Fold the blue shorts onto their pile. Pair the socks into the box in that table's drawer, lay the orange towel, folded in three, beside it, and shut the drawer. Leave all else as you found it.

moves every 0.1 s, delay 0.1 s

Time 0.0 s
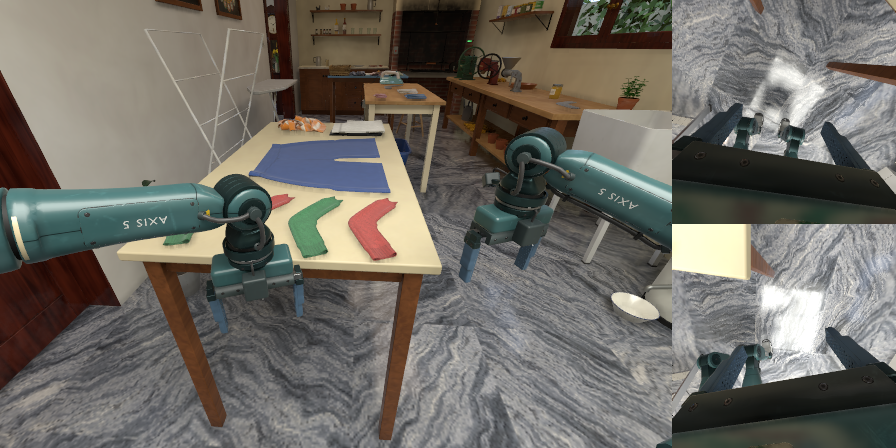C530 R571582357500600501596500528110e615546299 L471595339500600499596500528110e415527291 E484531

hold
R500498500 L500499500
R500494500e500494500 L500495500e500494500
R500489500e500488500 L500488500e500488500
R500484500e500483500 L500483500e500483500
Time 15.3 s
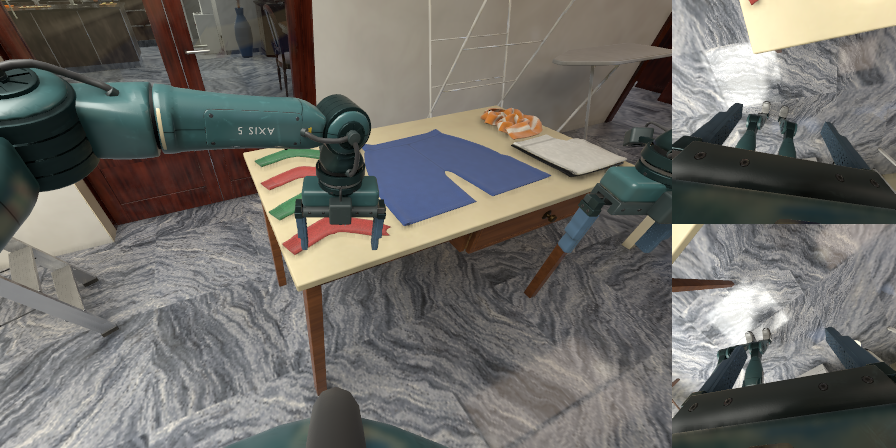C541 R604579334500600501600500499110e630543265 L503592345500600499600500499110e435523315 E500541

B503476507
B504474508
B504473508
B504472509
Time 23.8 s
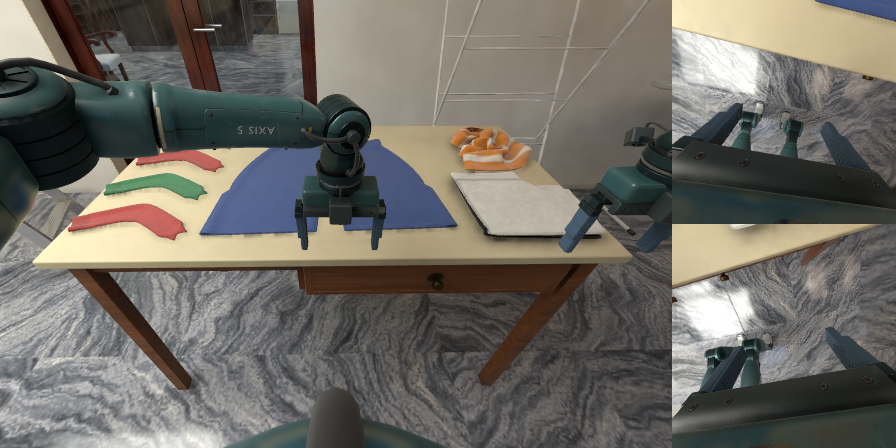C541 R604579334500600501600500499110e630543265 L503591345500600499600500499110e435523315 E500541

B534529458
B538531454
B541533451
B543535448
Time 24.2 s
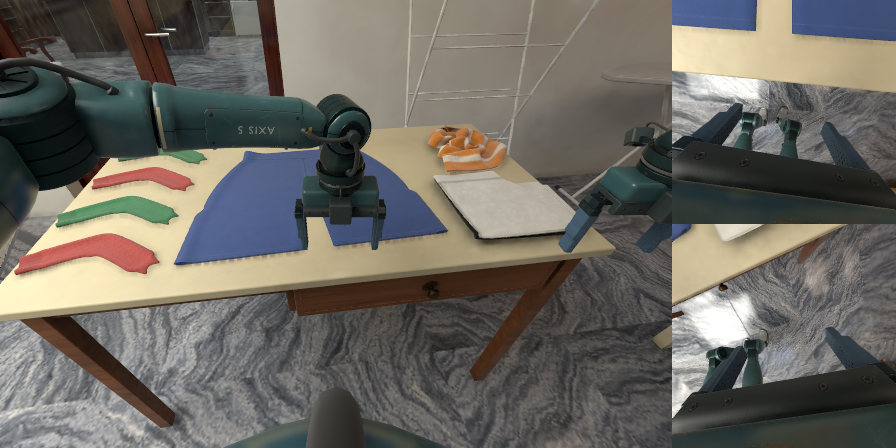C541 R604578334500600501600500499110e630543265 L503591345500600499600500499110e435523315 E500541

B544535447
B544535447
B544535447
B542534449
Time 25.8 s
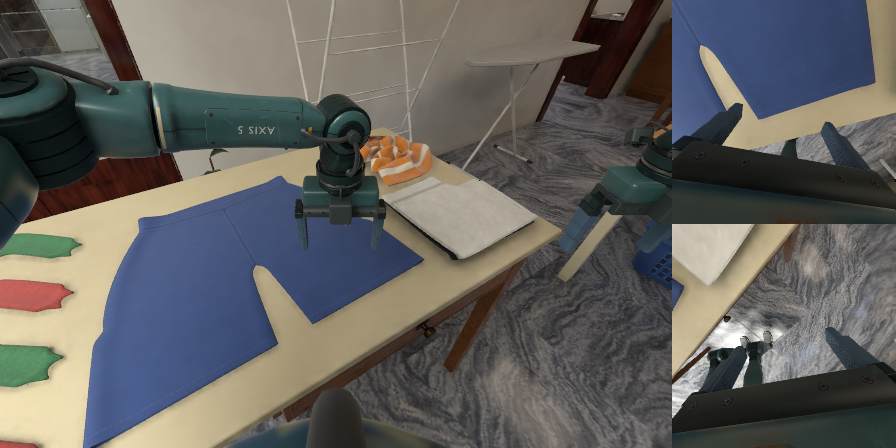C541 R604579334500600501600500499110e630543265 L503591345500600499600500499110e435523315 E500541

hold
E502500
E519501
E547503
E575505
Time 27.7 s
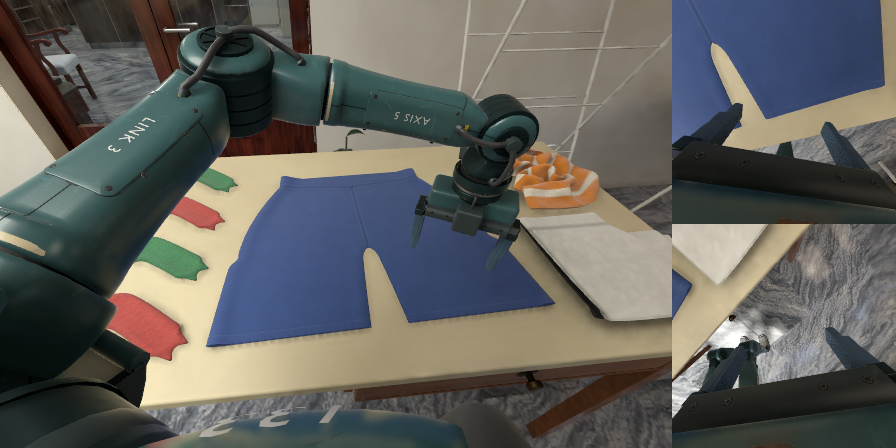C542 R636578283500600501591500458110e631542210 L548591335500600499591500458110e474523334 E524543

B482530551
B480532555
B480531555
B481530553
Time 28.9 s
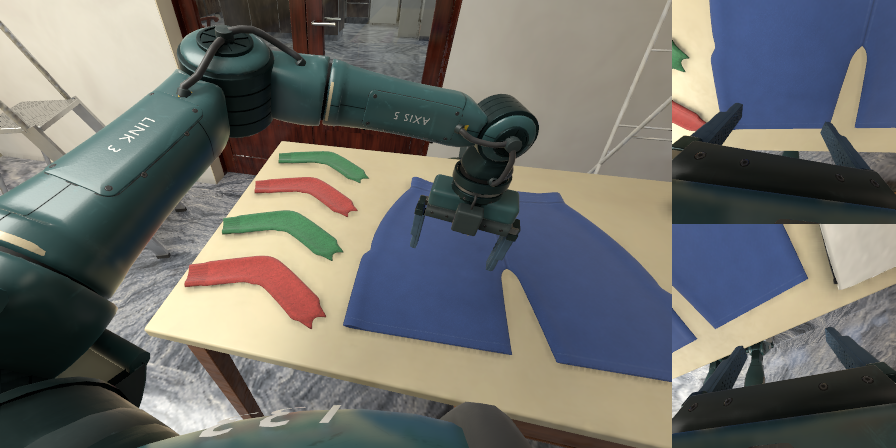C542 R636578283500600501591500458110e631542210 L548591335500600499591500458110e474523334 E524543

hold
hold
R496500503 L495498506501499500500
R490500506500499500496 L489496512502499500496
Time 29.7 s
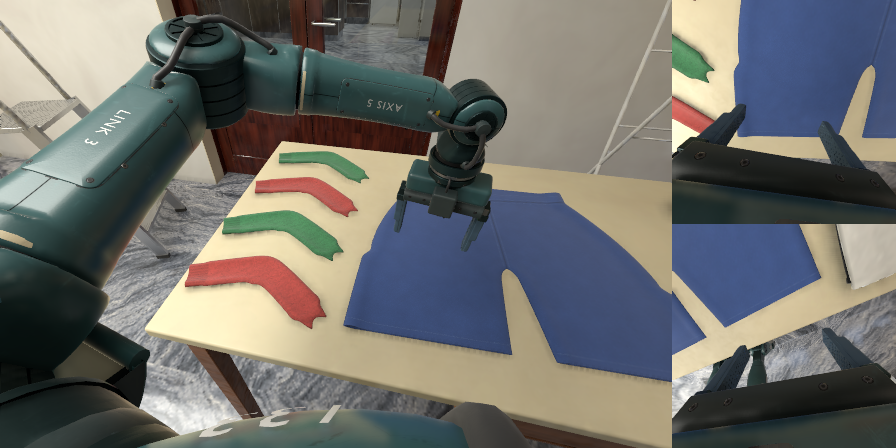C542 R629578288500600502592500460102e632543213 L540588344500600504592502461101e467521336 E524543

R466502519502498500500 L464491537506496500500
R465502519501498500496 L465491537506496500496
R465502518501498500500 L466493536506496500500
R465503518502498500496 L466493535506496500496e475495499
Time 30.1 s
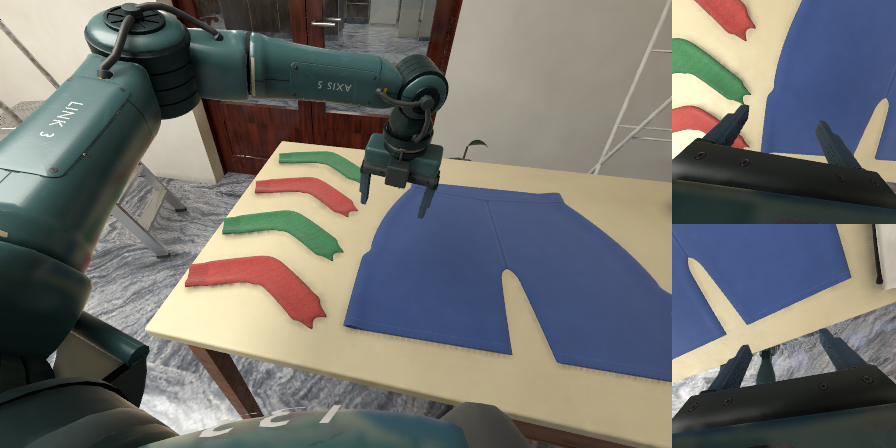C542 R613579296501600504593500463094e631546224 L524584362500599514595505468093e451519338 E524543

R464503517502498500500 L467494534506496500500e477495498
R464503516502498500496 L468494533506496500496
R463504516 L468496532506495501500
R463504515501498500495 L469496530506495501496
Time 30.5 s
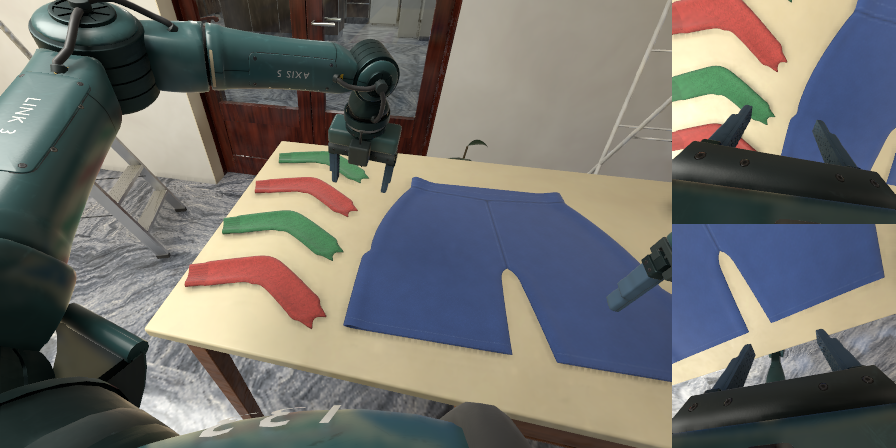C542 R597580304501600506594501465086e628548235 L510582376498598522596507474085e441517337 E524543

R463504514502498500500e492495525 L470497528506496500500
R462504513502498500496e492492524 L471498526506496500496
R461504512502498500500 L472499525506496500500
R460505511501498500497 L472499524506496500496
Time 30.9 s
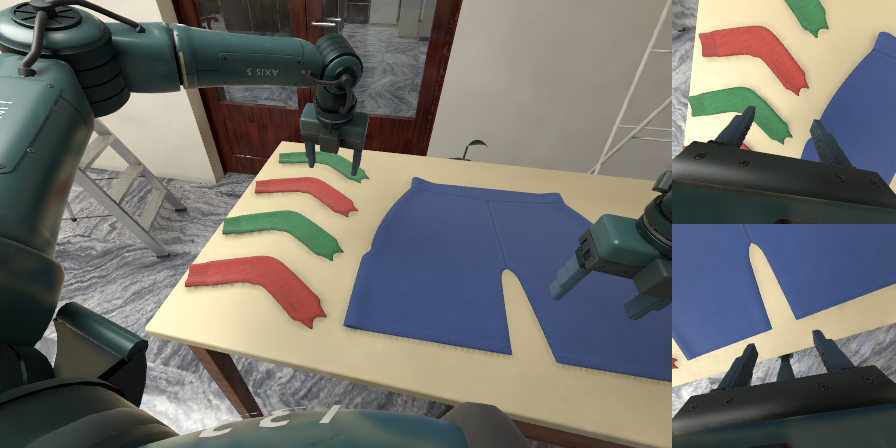C542 R581582310502600509595501468077e624547247 L497581388497595530598509481077e433518336 E524543

R459506511501498500500 L473500523506495499500
R459506510501498499496 L474501522506495498497
R459507510500498499500e480498530 L475502521506495498500
R459508510500498499496e479492530 L475503520505495498496
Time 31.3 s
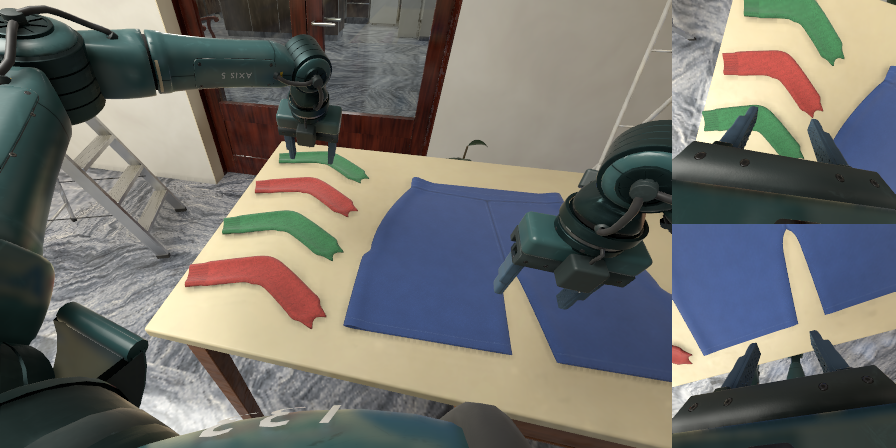C542 R564585314503600509596500471070e616548260 L486581398497592538599508489070e426520334 E524543

R458510510500498500500e478495528 L475505519505495497500
R457512509500498500497 L476506519505495497496
R457512510500498499500 L477506518506494497500
R457513510499498499496 L478507517506494498497
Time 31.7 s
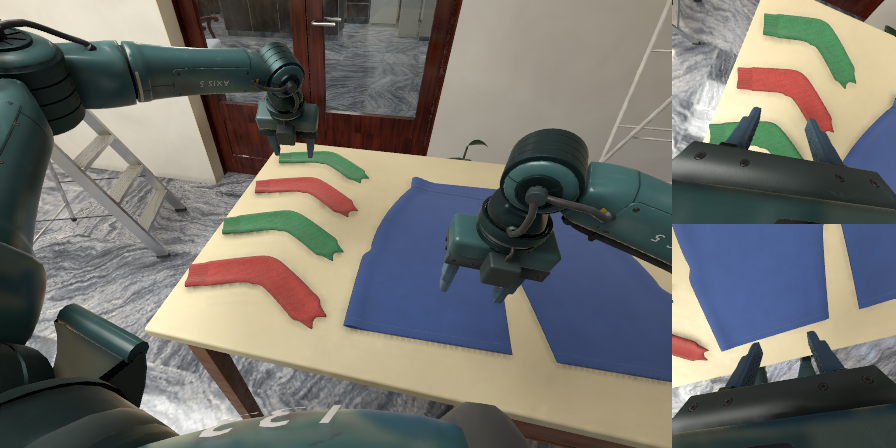C542 R546590319504599509596498474063e605548272 L476583406497589545600505497062e421523333 E524543

R456514510500498499500 L478508516505495498500e492502497
R455515509500498499497 L479509516505495497496e492503497
R454516509500498499500 L479510515505495497500
R455516510500498500497 L480512513505495497500
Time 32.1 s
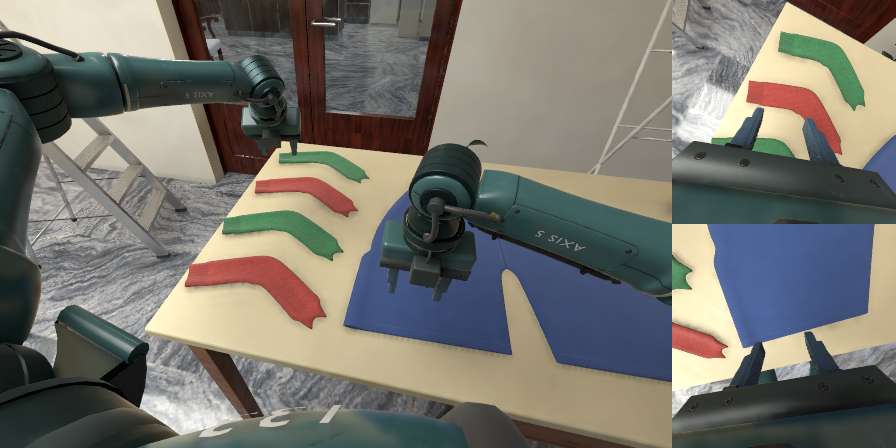C542 R527596323506599508597496476056e589550283 L467587413497586551600501505055e417525331 E524543

R461515508500498500500 L483510510505495498500
R468512506 L487508507504496498496
R476509505500499500500 L491506505503497499500
R483506504 L493505504502498499500
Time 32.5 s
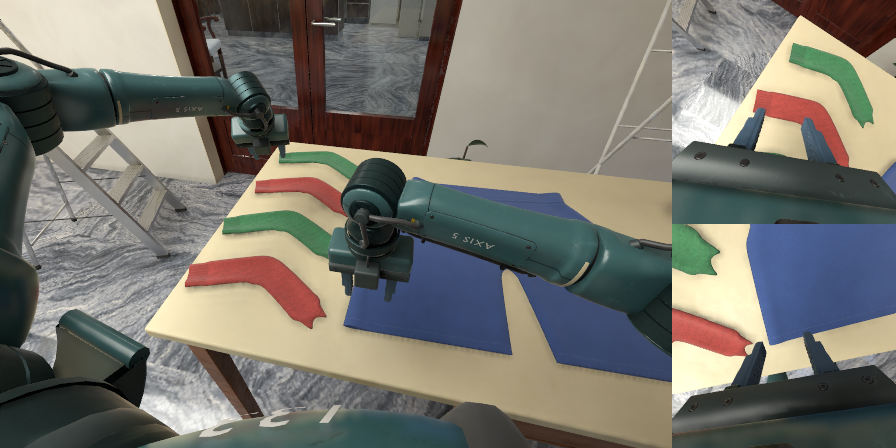C542 R512602326506599508597495478053e576552288 L461591416496583556599497511051e415527331 E524543

R491504502501499500500
hold
hold
hold
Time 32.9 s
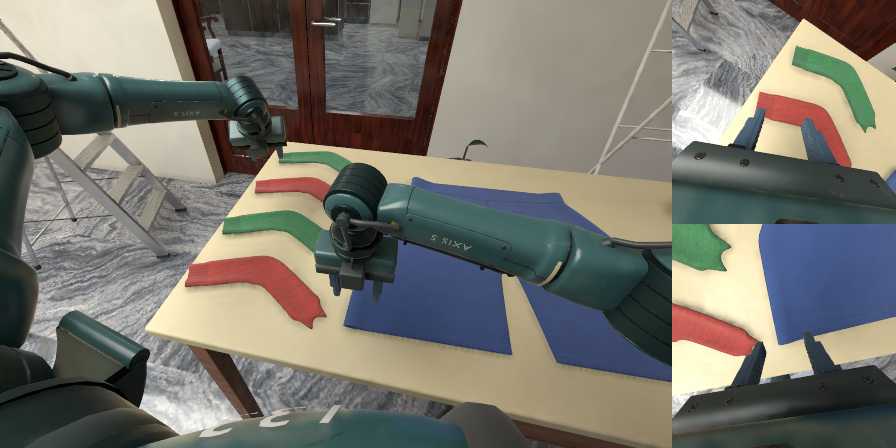C542 R510603327507599509598495479053e574552288 L460592417496583556599497512051e414528330 E524543

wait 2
E492502
E470505
E444509
E429511
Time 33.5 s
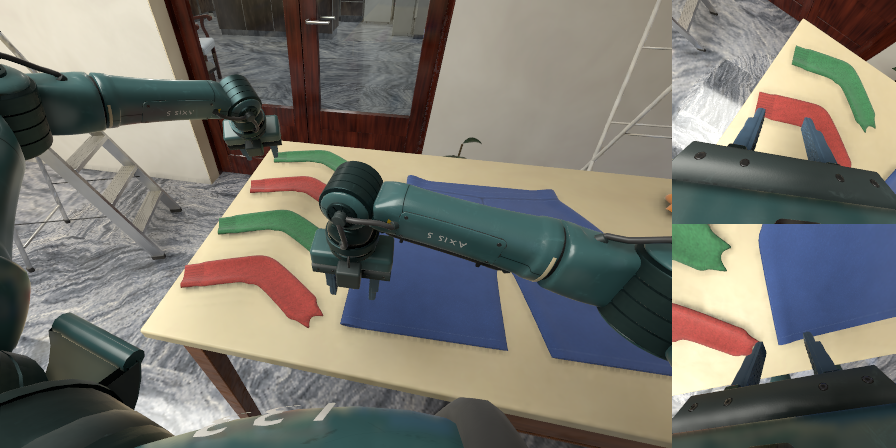C543 R504603327506599509599496485053e570552293 L449592414493583556598497518051e408528325 E520544

E437510
hold
hold
hold
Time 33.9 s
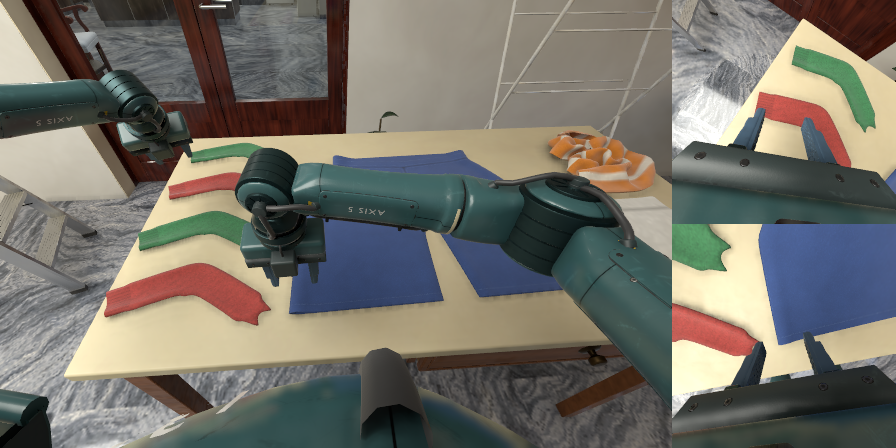C545 R482602326503599511599496509053e554552308 L407591397479583552591497541051e389527301 E506546

hold
hold
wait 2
R500505499
R500512498500500499500
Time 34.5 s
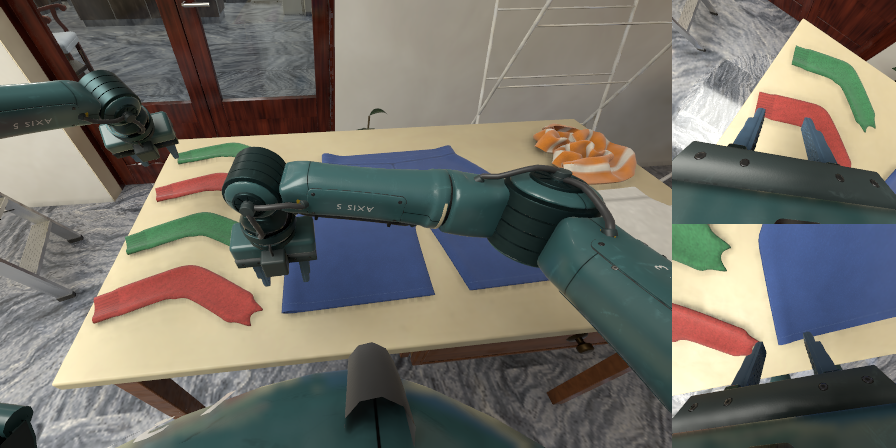C545 R481602326503599511599496510053e553552309 L405591396479583552591497542051e388527300 E506546

R500520497
R500523497
R501521498e501515496
R501515498e500511497
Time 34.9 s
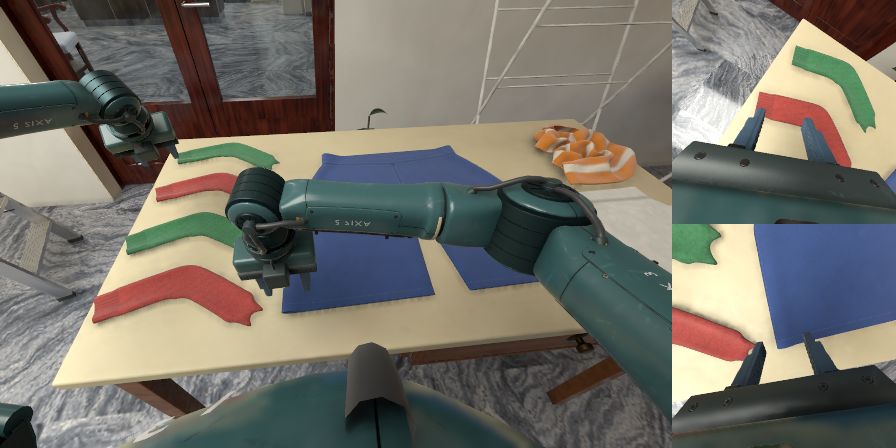C545 R481609325504599511599495511053e553555308 L405591396479583552591497542051e388527300 E506546

R500508499
hold
hold
hold
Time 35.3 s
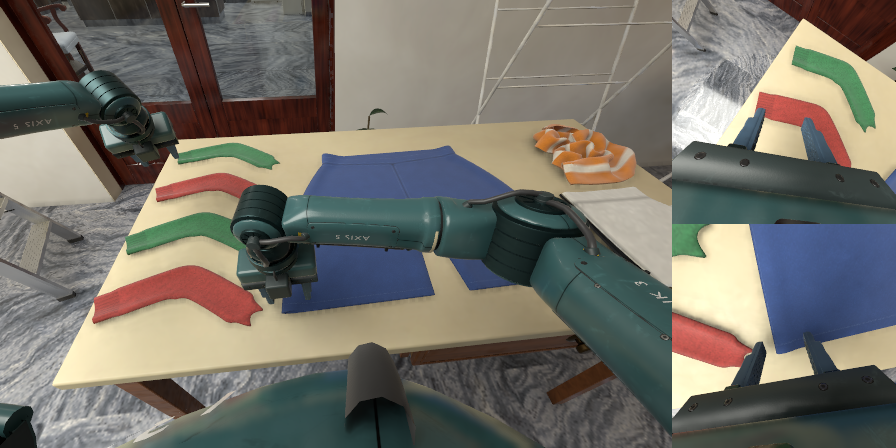C545 R481614324504599511599495510053e553558307 L405591396479583552591497542051e388527300 E506546

R500501500
R500502500
R500504500
R500504500
R500504500
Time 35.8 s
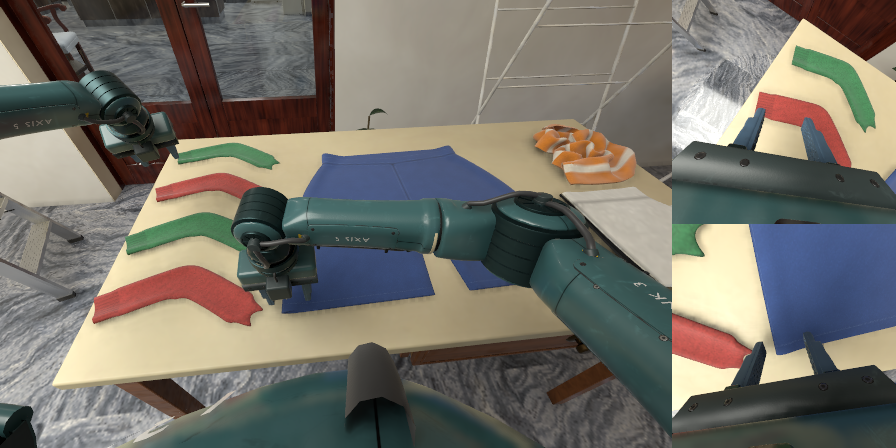C545 R481615324504599511599495510053e553558307 L405591396479583552591497542051e388527300 E506546

R500504500
R500504500
R500504500
R500505500
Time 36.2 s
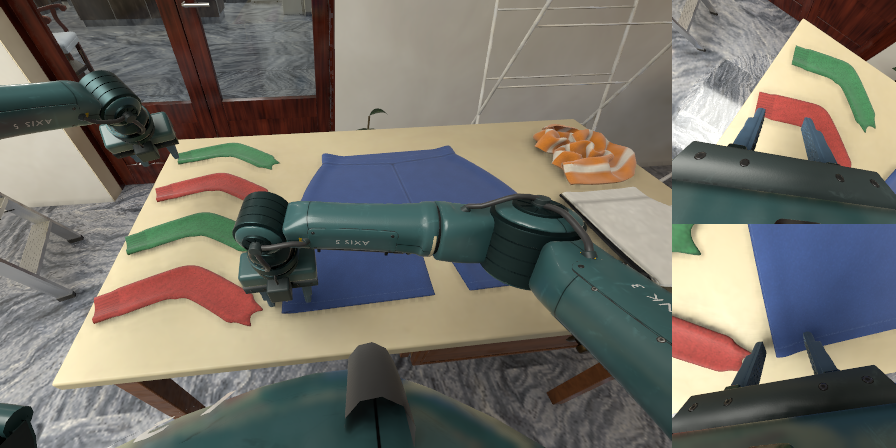C545 R481616325504599511599495510053e553559307 L405591396479583552591497542051e388527300 E506546

R500505500
R500504500
R500504500
R500504500
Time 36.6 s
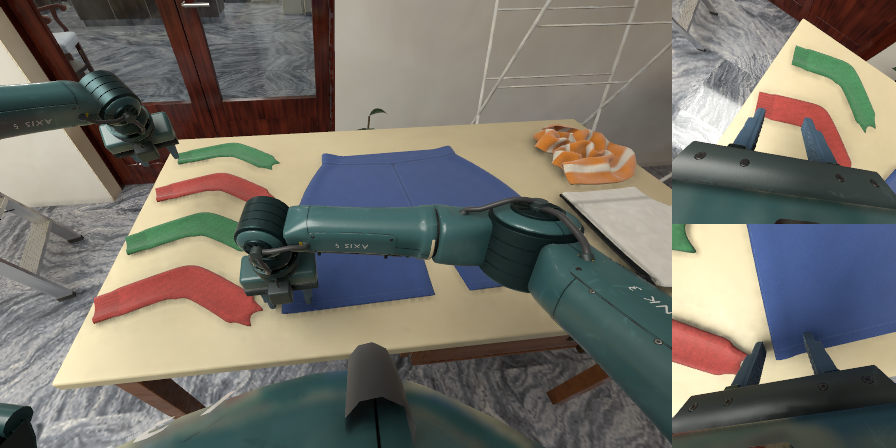C545 R481618325504599511599495510053e553560307 L405591396479583552591497542051e388527300 E506546

R500504500
R500500500
hold
hold
hold
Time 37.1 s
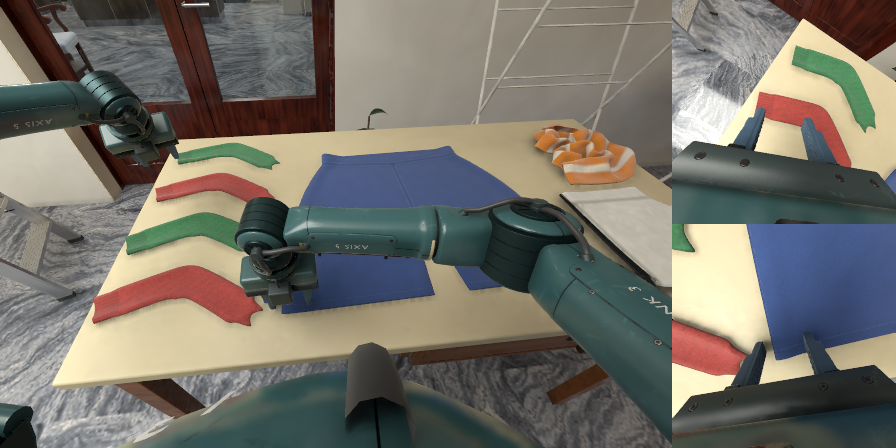C545 R481618325504599511599495510053e553560307 L405591396479583552591497542051e388527300 E506546

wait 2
R501501500
R501502500
hold
R501503500499500500500
R501503500499500500493
R502503500
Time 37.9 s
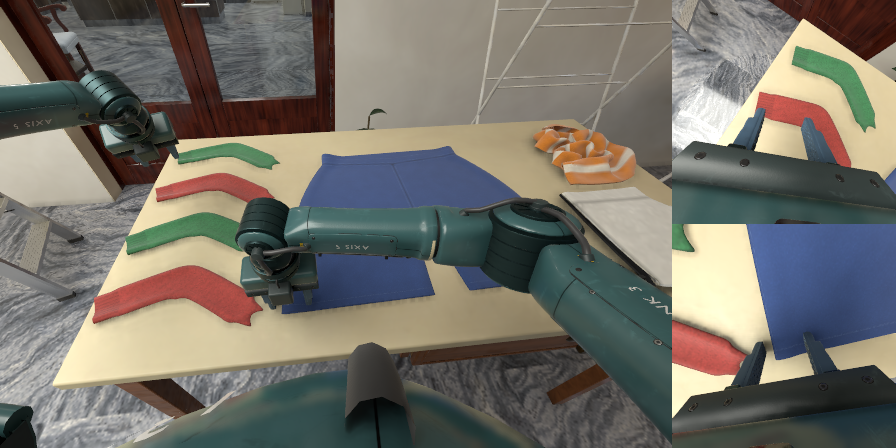C545 R481619325504599510599495511053e553560307 L405591396479583552591497542051e388527300 E506546

R503503501500500500491
R503503501
R503503500500500500494
R504503500
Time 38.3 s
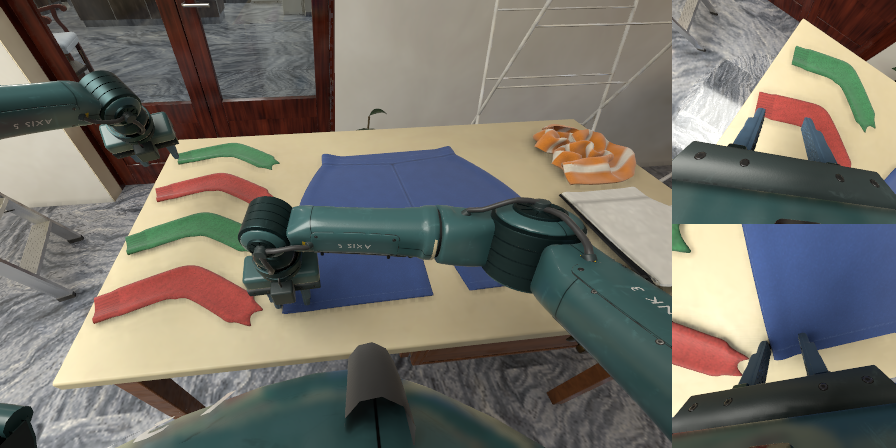C545 R482619325504599510599495511036e554560307 L405591396479583552591497542051e388527300 E506546

R503503500500500501494
R503503500
R502503500500500500494
R503503500
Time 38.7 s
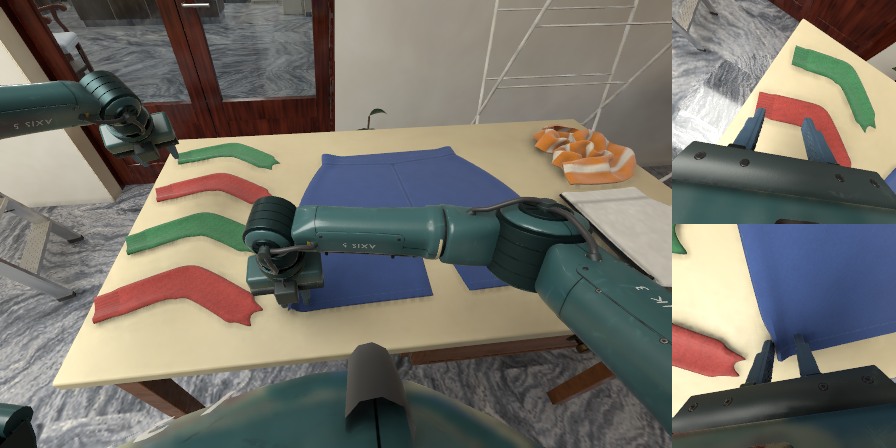C545 R483618325504599510599495511025e555560307 L405591396479583552591497542051e388527300 E506546

R503503500500500500494
R504503500
R503503500500500501494
R503503500
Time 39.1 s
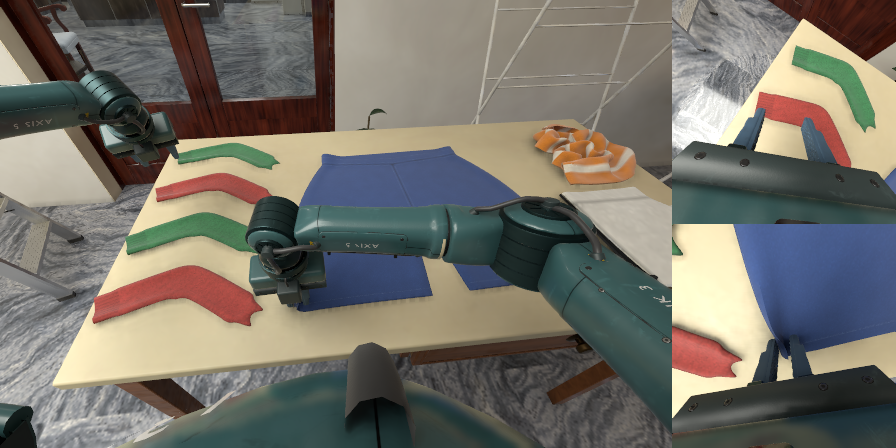C545 R484618325505599511599494511014e556560307 L405591396479583552591497542051e388527300 E506546

R503503500499500500496
hold
R504503500500500500495
R505503501500500500495
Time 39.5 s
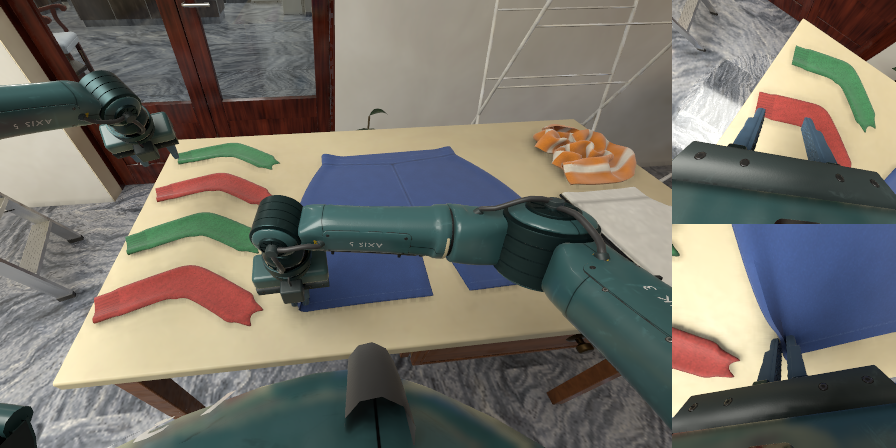C545 R485618325504599510599495511005e557560307 L405591396479583552591497542051e388527300 E506546

hold
hold
hold
R502504500500500500490
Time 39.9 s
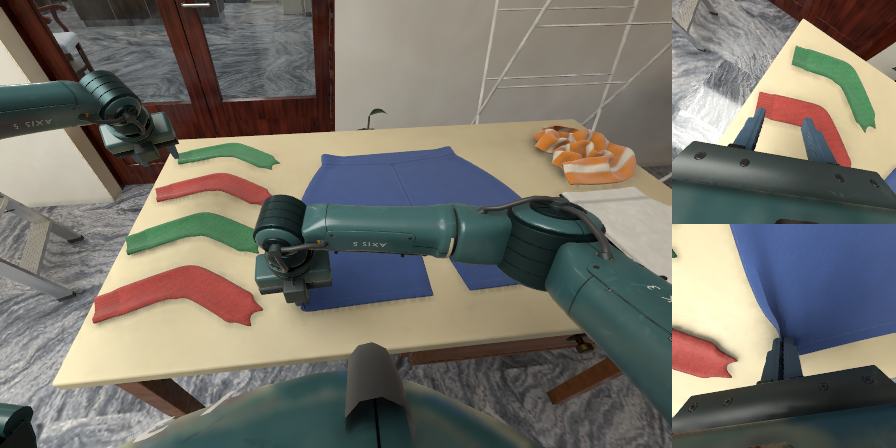C545 R486618325504599510599495511003e558560307 L405591396479583552591497542051e388527300 E506546

hold
hold
R502498501500500501500
R505495501500501503500
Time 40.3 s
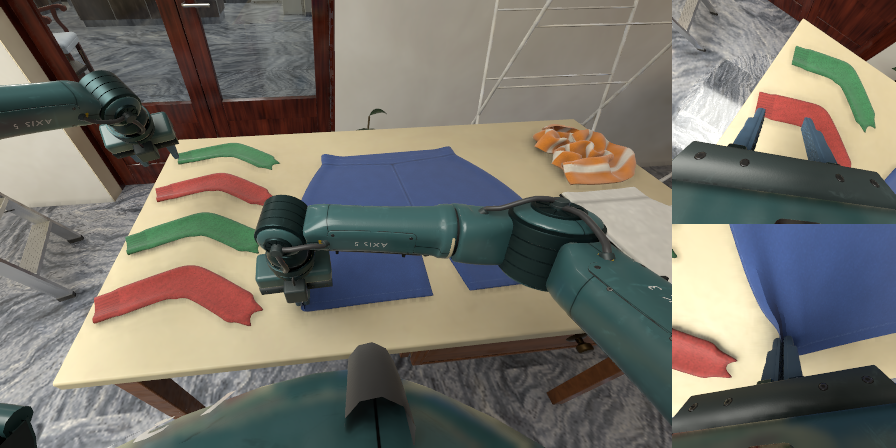C545 R486618325503599510599495511003e559559307 L405591396479583552591497542051e388527300 E506546

R508491502499501505500
R510486503499500506500
R513481505499500508500
R515479506499500510500
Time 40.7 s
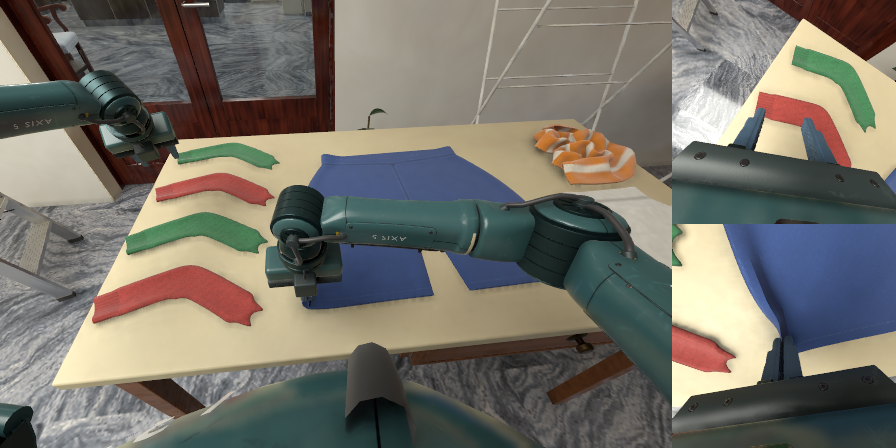C545 R490613326496599510599503511003e568558307 L405591396479583552591497542051e388527300 E506546

R518479507499500511500
R519480507499500511500
R520481508498501511500
R521482509498500512500
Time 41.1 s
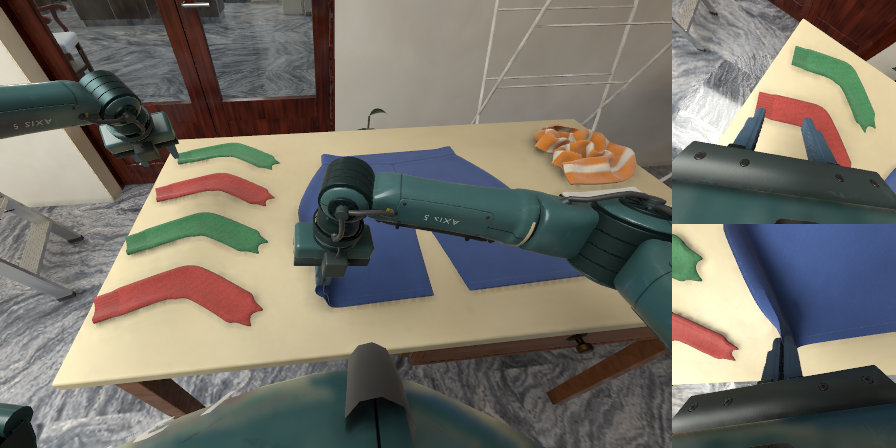C545 R497605329480598508598519510003e583557303 L405591396479583552591497542051e388527300 E506546

R522483509499500512500
R522484509499500511500
R520487508499500509500
R517490507499500508500
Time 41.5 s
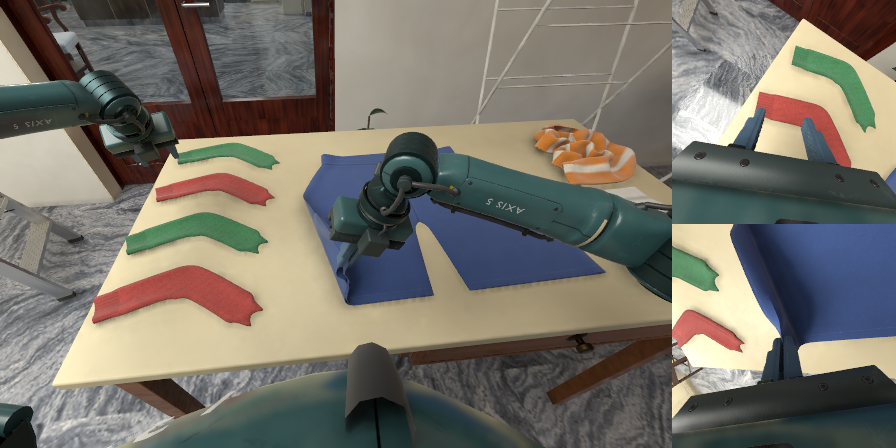C545 R507597333464593506593535510003e595557297 L405591396479583552591497542051e388527300 E506546

R514493506499500506500
R510495505499500504500
R505498502500500502500
hold
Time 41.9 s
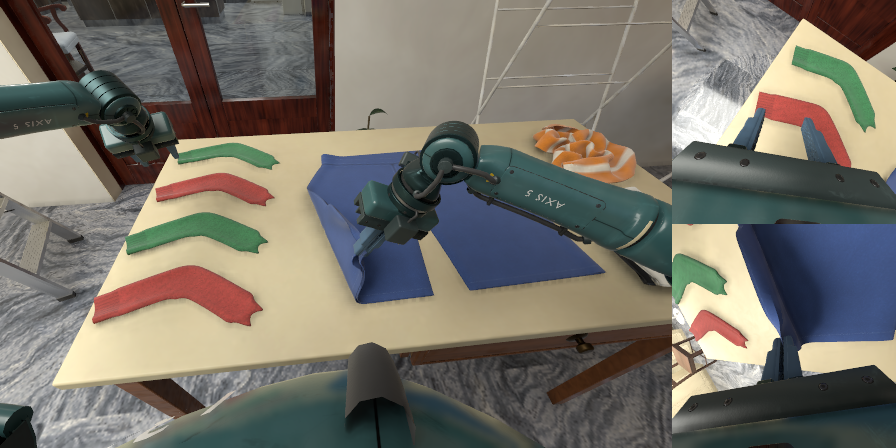C545 R512594335457590505590543510003e600558294 L405591396479583552591497542051e388527300 E506546

R500500500
hold
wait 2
R498500500 B500499499
R494500499 B501498497
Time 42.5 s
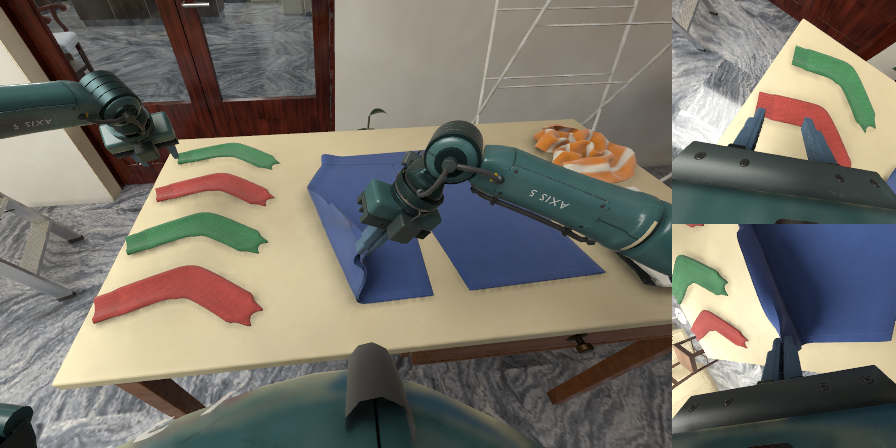C545 R512594335457590506590543510003e600558294 L405591396479583552591497542051e389527300 E506546

R491500498500499501500 B502496494
R488500498500498501500 B503495491
R485501498500498500500 B504493489
R481500497500497500500 B505492487
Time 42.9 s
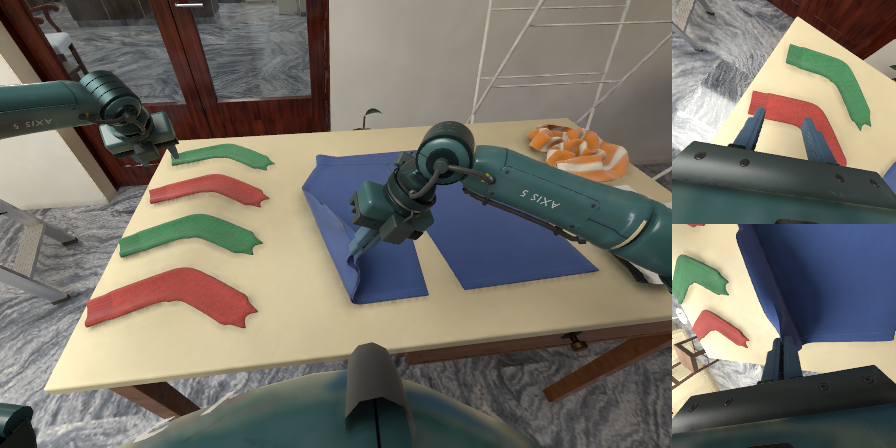C545 R508594334456590505589543511003e597558296 L405591396479583552591497542051e389527300 E506546

R479500496500497500500 B505491485
R477500495500497501500 B506490482
R474499494500496501500 B506488481
R472499495500496500500 B507487480
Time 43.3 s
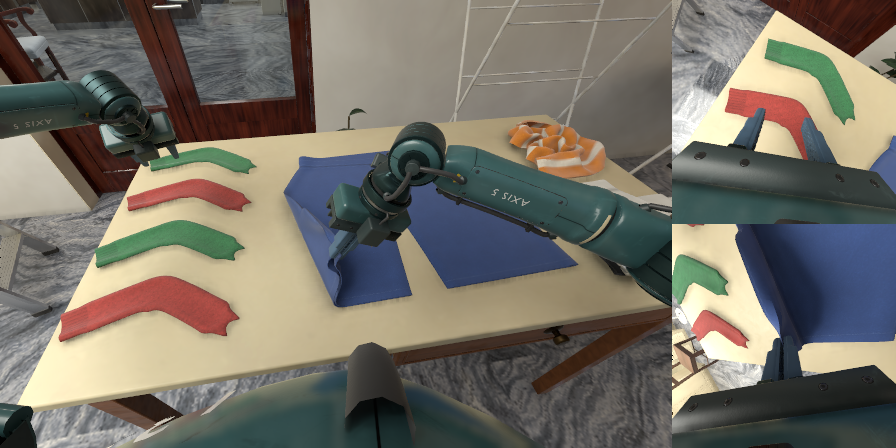C545 R498594332456590503589543515003e590558300 L405591396479583552591497542051e390527301 E506546

R470500493500496500500 B507486478
R470500492500496500500 B508486477
R469500491500495501500 B508486477
R468499491500495501500 B508486477
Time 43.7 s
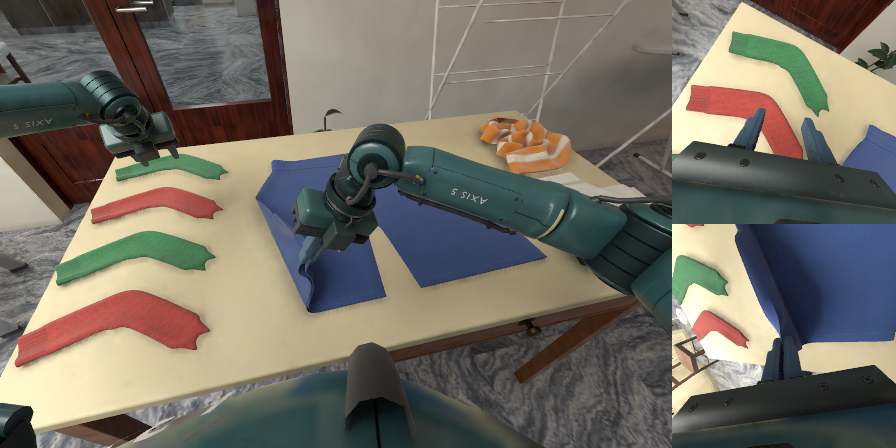C545 R485594329456590500588543521003e579558304 L405591396479583552591497542051e390527301 E506546

R468500490500495500500 B508486476
R469500489500495500500 B508486476
R469500489500495501500 B508485476
R470499489500496501500 B507486477
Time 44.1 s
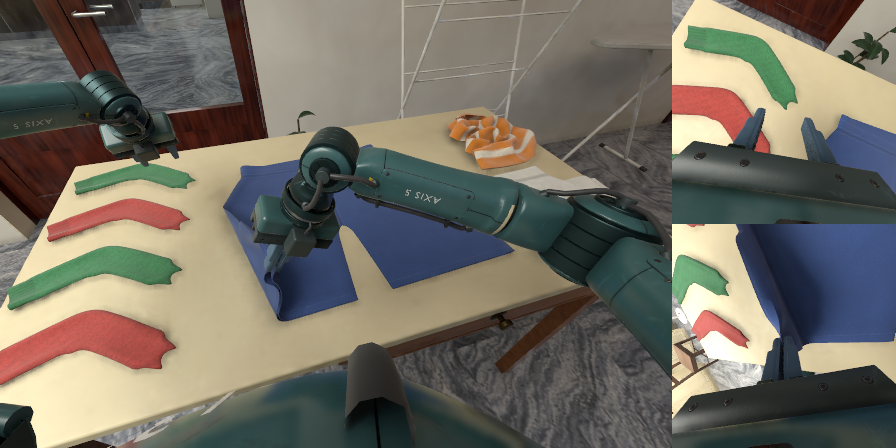C545 R474595326456590497586543527003e569558307 L405591396479583552591497542051e388527300 E506546

R472499489500496500500 B507487478
R473499489500496500500 B507488480
R475500489500496500500 B507488481
R479500490500497501500 B506489482
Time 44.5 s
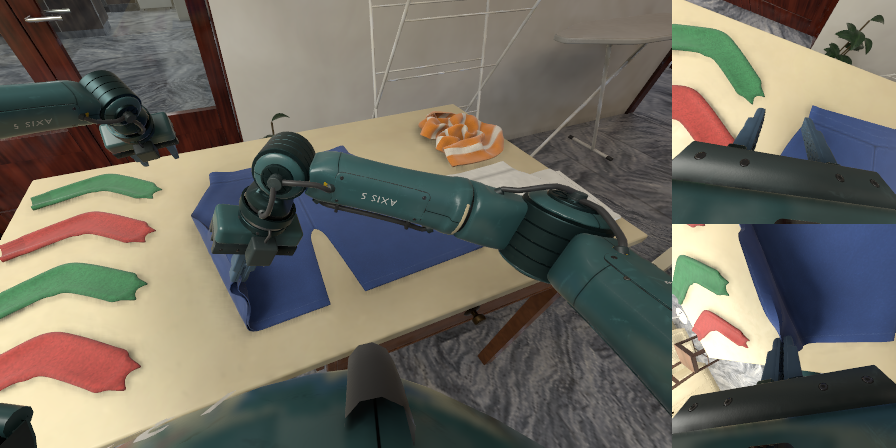C545 R460594321457590493584543533003e556557308 L405591396479583552591497542051e390527301 E506546

R480499490500497501500 B505490484
R483499492500498500500 B504492487
R485500493500498500500 B504493489
R489500495500498500500 B503494491
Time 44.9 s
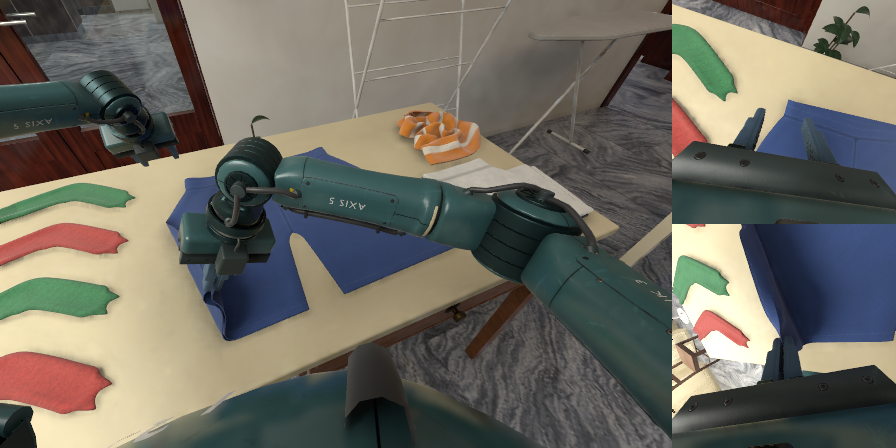C545 R452594317457590492583543536003e549556307 L405591396479583552591497542051e389527300 E506546

R492500496 B502496493
R496500498 B501498496
R498500499
hold
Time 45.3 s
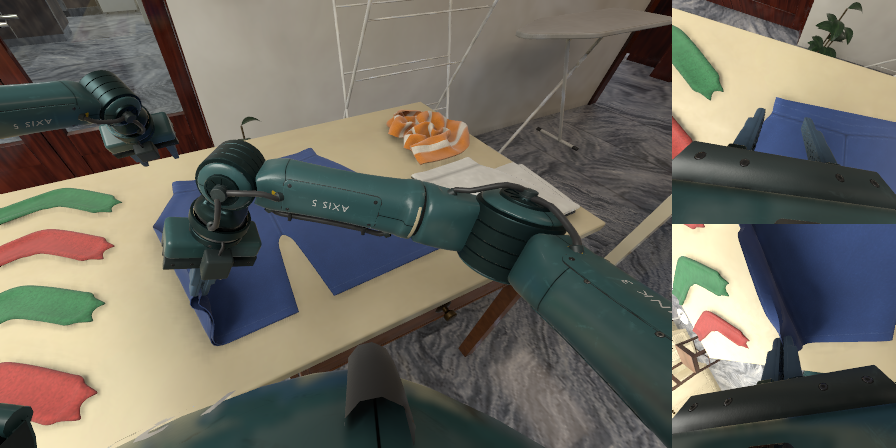C545 R449594316457590491582543537003e546556307 L405591396479583552591497542051e388527300 E506546

hold
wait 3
E506498
E528492
E557485
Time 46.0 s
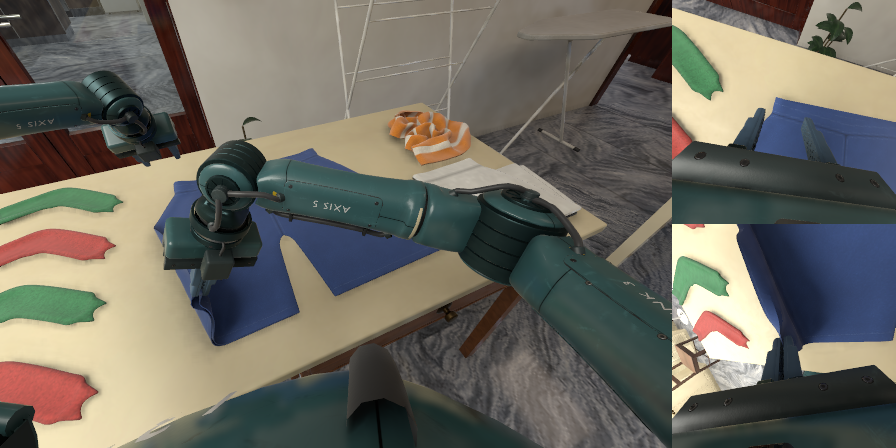C545 R450595316457590492583543536003e547556306 L407591397479583552591497541051e389527301 E507546

E579480
E582480
E562485
hold
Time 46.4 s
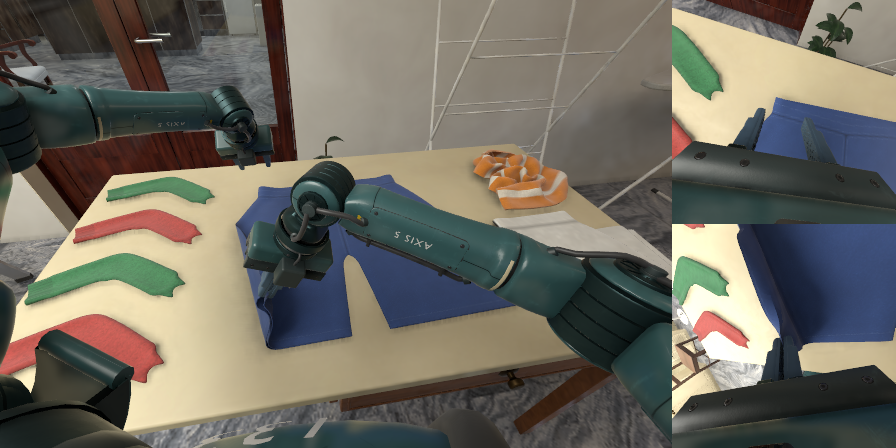C540 R480596327457590506590543507003e568558286 L466592417498583556600497509051e417528332 E526541

hold
hold
hold
hold
hold
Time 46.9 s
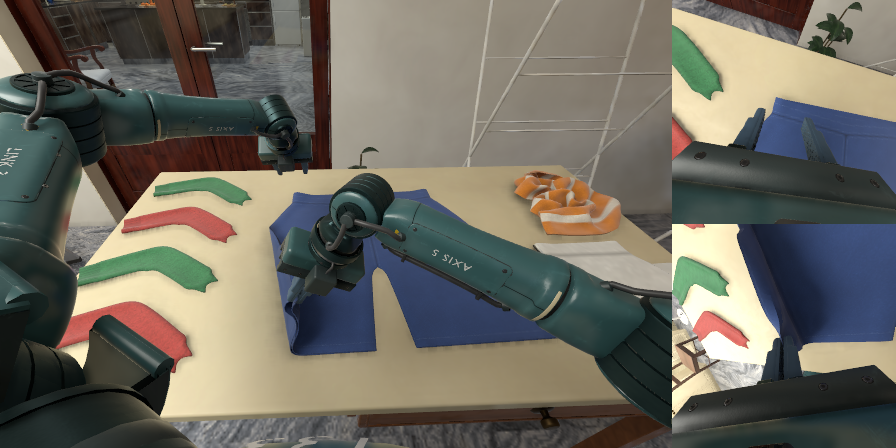C539 R484596328457590508590543503003e571558282 L475593419501583556600497504051e422529336 E529540

L500507502
L501514505
L501523508
L501528510
